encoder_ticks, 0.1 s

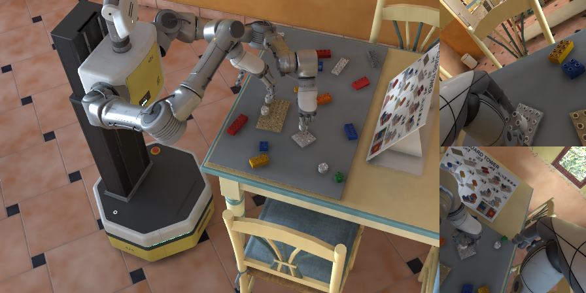R joints 109 45 -60 94 -99 99 -109, 562 -2 325, 0 0 -100, 100 0 0, 104, tips 9 -10 133, 25 112 135, 7 113 135, -11 113 131. L joints 60 43 -38 99 79 -76 -8, 694 113 70, 1 0 -100, -42 91 -1, 14, tips 15 -30 134, 16 -73 135, 7 -49 68, -11 -47 60. Torso joints 561. Base. Camera 1070 -1174 1608, -31 55 -78, 91 41 -7
3294,2559,1363,3112,918,3176,805,104,9,-10,133,25,112,135,7,113,135,-11,113,131,2735,2538,1612,3171,2948,1179,1958,14,15,-30,134,16,-73,135,7,-49,68,-11,-47,60,561,0,0,2048

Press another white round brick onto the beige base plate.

3294,2559,1363,3112,918,3177,805,104,9,-10,133,25,112,135,7,113,135,-11,113,131,2687,2595,1649,3251,3042,1149,1874,0,17,-49,128,19,-55,130,7,-48,68,-11,-46,60,561,0,0,2048
